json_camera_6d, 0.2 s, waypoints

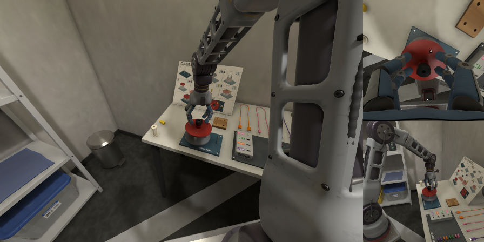R 80 -12 631, 0 78 63, 99 -7 9, 48, tips 18 -32 146, 18 32 146, -18 33 147, -18 -33 147. Base. Head -10 39. Camera 514, 0 -78 -63
{"arm": {"position": [0.080, -0.012, 0.631], "rotation": [-0.114, -0.624, 0.773, 0.993, -0.072, 0.089], "gripper": 0.048, "thumb": [0.018, -0.032, 0.146], "index": [0.018, 0.032, 0.146], "middle": [-0.018, 0.033, 0.147], "ring": [-0.018, -0.033, 0.147]}, "base": [0.000, 0.000, 0.000], "head": [-0.174, 0.677]}

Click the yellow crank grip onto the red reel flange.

{"arm": {"position": [0.079, -0.016, 0.628], "rotation": [-0.166, -0.619, 0.767, 0.986, -0.105, 0.129], "gripper": 0.044, "thumb": [0.018, -0.029, 0.146], "index": [0.018, 0.029, 0.146], "middle": [-0.018, 0.029, 0.147], "ring": [-0.018, -0.029, 0.147]}, "base": [0.000, 0.000, 0.000], "head": [-0.174, 0.677]}
